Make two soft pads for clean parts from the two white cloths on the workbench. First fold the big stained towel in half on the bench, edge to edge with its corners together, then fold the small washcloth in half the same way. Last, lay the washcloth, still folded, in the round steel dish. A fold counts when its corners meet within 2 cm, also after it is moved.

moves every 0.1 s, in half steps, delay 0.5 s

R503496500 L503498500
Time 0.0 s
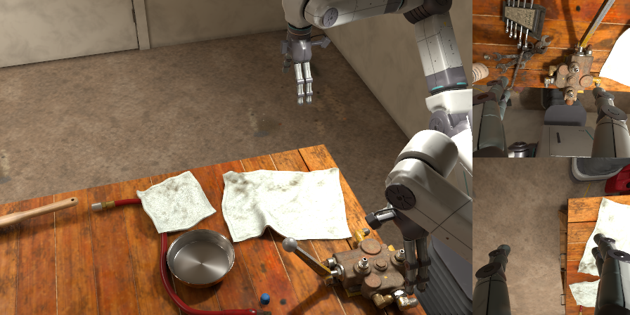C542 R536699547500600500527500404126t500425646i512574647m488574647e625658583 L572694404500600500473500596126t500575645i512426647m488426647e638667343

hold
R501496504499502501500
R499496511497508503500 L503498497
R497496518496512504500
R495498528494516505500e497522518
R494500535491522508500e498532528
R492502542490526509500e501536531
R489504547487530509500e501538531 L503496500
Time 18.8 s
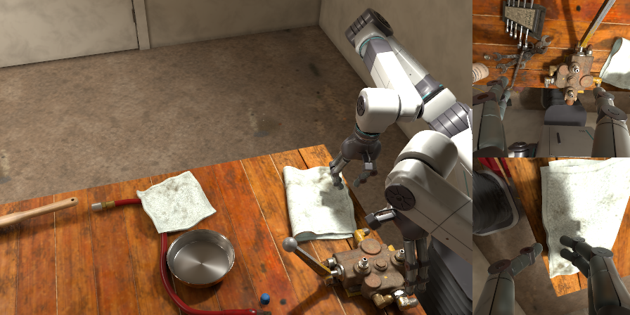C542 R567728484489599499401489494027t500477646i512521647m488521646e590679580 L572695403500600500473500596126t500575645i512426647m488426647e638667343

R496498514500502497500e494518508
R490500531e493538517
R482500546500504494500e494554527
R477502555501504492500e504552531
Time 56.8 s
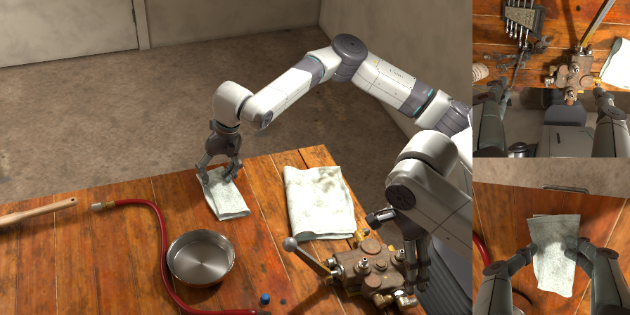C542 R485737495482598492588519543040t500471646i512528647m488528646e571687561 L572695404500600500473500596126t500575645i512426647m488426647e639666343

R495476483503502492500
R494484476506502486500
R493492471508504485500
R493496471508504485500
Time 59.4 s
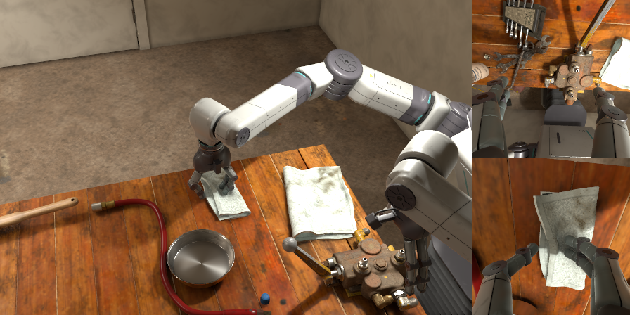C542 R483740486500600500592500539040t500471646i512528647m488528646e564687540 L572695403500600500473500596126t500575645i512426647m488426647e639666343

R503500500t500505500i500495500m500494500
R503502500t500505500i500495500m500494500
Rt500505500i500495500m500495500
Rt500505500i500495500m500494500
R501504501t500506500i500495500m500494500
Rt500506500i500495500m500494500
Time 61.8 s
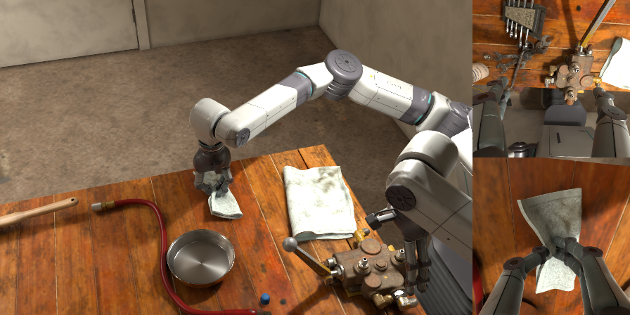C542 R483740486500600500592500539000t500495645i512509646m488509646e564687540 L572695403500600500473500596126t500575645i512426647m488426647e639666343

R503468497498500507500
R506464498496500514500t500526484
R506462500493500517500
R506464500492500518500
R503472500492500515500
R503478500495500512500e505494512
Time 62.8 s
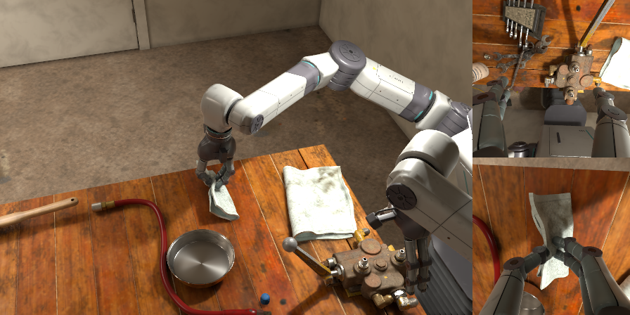C542 R483730485488599495591513539000t500495645i512509646m488509646e567684546 L572694404500600500473500596126t500575645i512426647m488426647e639666343

hold
hold
R503486497
R503474492499500501500
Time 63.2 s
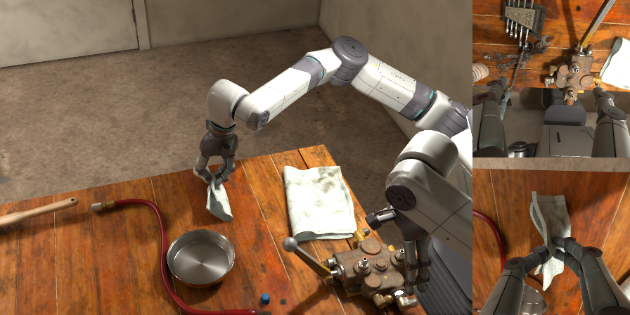C542 R483728485484599493590517539000t500495645i512509646m488508646e568683549 L572694403500600500473500596126t500575645i512426647m488426647e639666343

R505466485497498508500
R508466479495498515500
R509466471492498521500
R510468459489498523500e509490510
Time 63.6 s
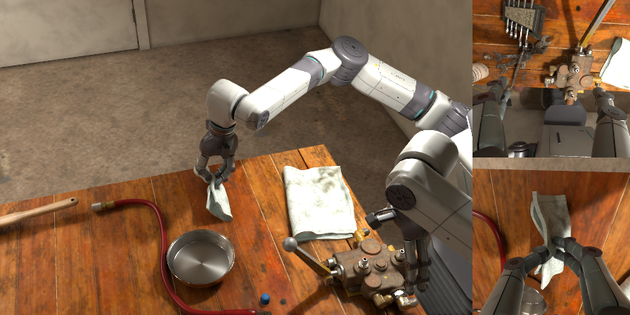C542 R483728485484599493591517539000t500495645i512509646m488508646e568682549 L572694403500600500473500596126t500575645i512426647m488426647e639666343

R510470448487498528500
R514472440486498529500
R514478437485498532500
R511482434485498532500
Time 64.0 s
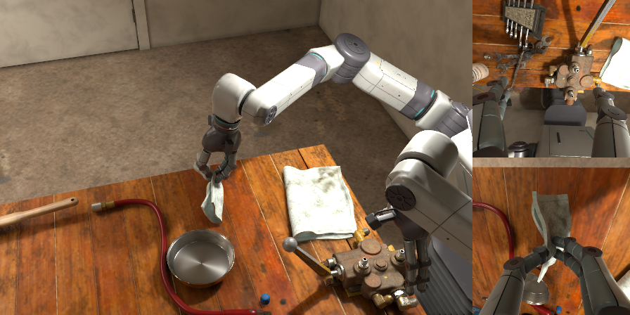C542 R484722481477597491589525539000t500495646i512509646m488508646e569681550 L572694403500600500473500596126t500575645i512426647m488426647e639666343

R515488423487494525500e494496481
R514494416491494516500e488494462
R514498416494494511500e484496452
R513502421497492508500e482502449
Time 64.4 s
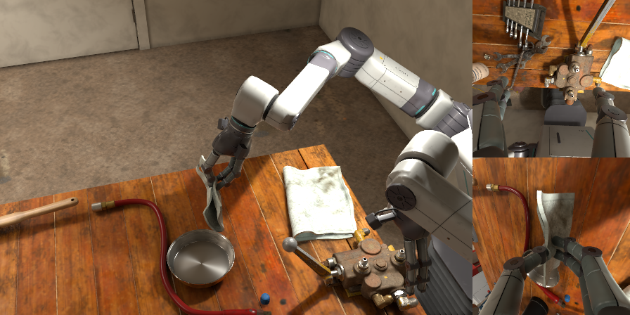C542 R485716470459589481581545537000t500495646i512509646m488508646e572679553 L572694403500600500473500596126t500575645i512426647m488426647e639666343

R510504435497494505500e486504457
R507502448497496505500
R508502461
R506500471499498501500
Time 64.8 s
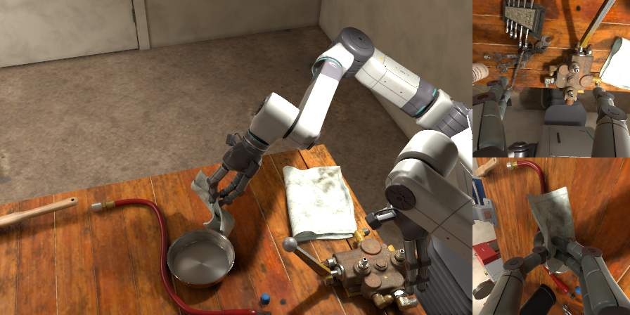C542 R487714453446579473571561535000t500495646i512508646m488508646e572678552 L572694403500600500473500596126t500575645i512426647m488426647e639666343

R502498485
hold
hold
hold
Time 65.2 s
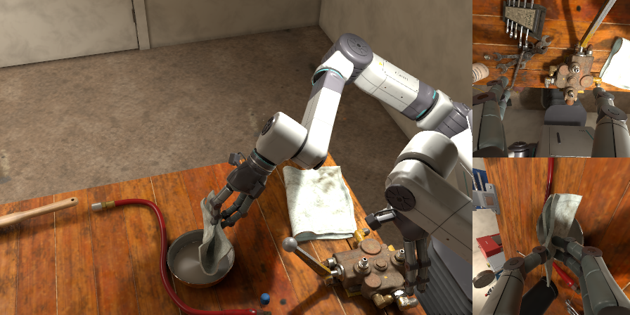C542 R488716440444577470567564537000t500495646i512508646m488508646e569677543 L572695403500600500473500596126t500575645i512426647m488426647e639666343

hold
hold
hold
hold
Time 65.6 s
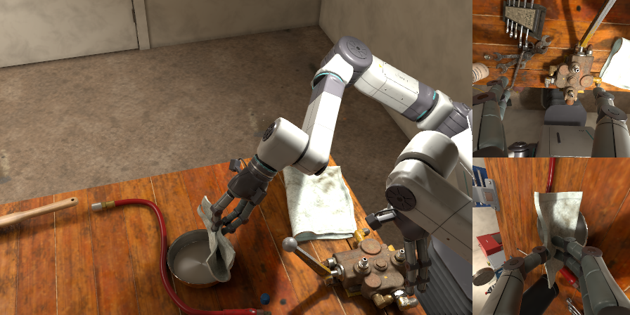C542 R488716437444577469567564537000t500495646i512508646m488508646e568678540 L572695403500600500473500596126t500575645i512426647m488426647e639666343

hold
hold
hold
hold
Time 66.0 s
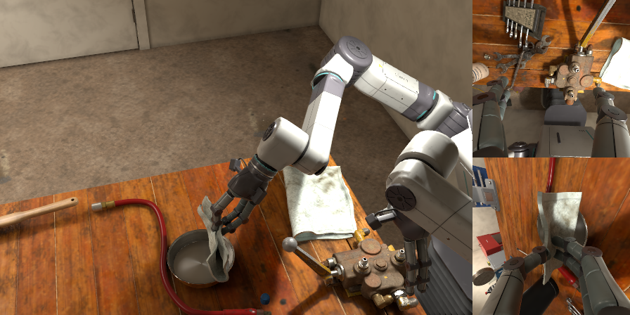C542 R489716437444577469567564537000t500495646i512508646m488508646e568678540 L572695403500600500473500596126t500575645i512426647m488426647e639666343

hold
hold
hold
hold
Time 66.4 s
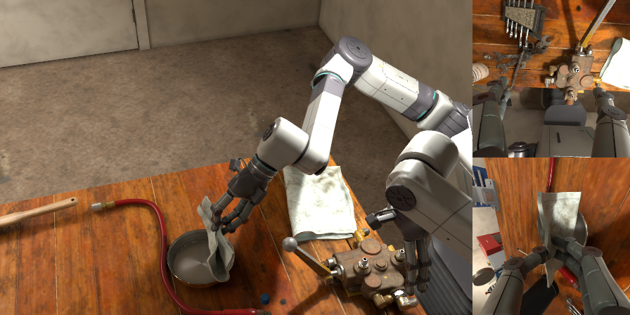C542 R488716437444577469567564537000t500495646i512508646m488508646e568678540 L572695403500600500473500596126t500575645i512426647m488426647e639666343

hold
hold
R494508500
R483516499
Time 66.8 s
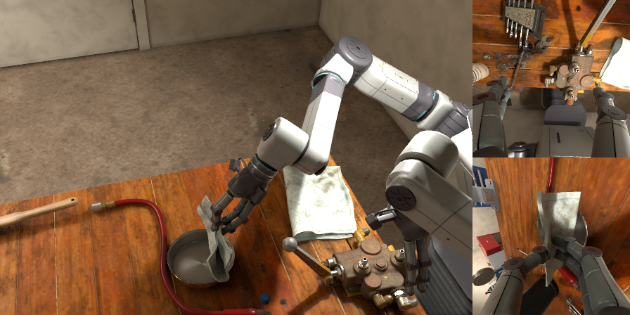C542 R488716437444577469567564537000t500495646i512508646m488508646e568678540 L572695403500600500473500596126t500575645i512426647m488426647e639666343

R469522492
R460516485
R455512479503500495500e484512434
R452508476506500489500
R452508473511500485500
R456518475512500481500
R471532483513500478500
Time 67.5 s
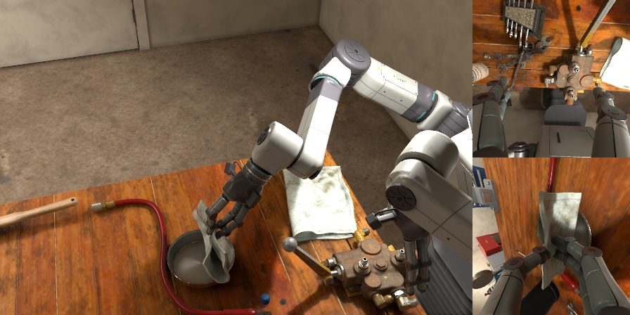C542 R485719436444577469567564537000t500495646i512508646m488508646e567680538 L572695403500600500473500596126t500575645i512426647m488426647e639666343

R490540495510502481500
R508540506506502489500
R519530512
R522522515
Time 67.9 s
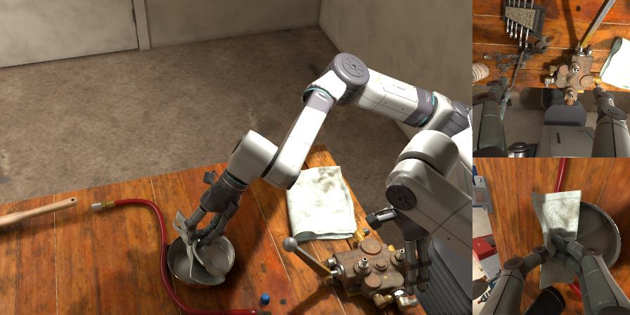C542 R474722432450582473572557540000t500495646i512508646m488508646e564682524 L572694403500600500473500596126t500575645i512426647m488426647e639666343

R518516511e498502515
R511508506
hold
hold
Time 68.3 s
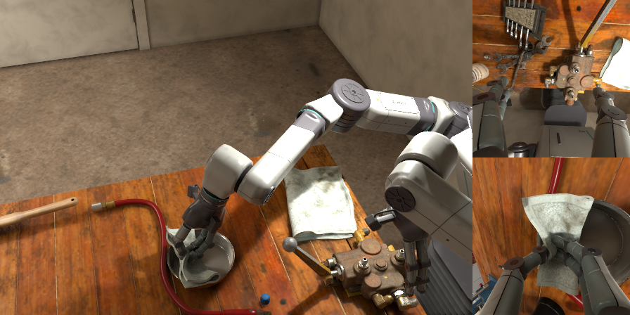C542 R471731429461590479579544543000t500495646i512508646m488508646e563688510 L572695403500600500473500596126t500575645i512426647m488426647e639666343

hold
hold
hold
R507498505
